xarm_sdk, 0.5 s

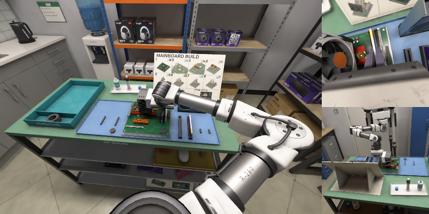R 748 -127 59, 49 -13 -86, -29 -96 -2, 6. Base. Head -11 43. Camera 251 -16 540, 72 -14 -68, -20 -98 0
arm.set_servo_cartesian([747.6, -127.1, 59.4, -178.4, -30.5, -17.5])
arm.set_gripper_position(45)
base.move(0.0, 0.0, 0.0)
head.move(-11.3, 42.8)

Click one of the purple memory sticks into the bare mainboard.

arm.set_servo_cartesian([747.4, -128.0, 48.5, -178.5, -30.3, -17.5])
arm.set_gripper_position(0)
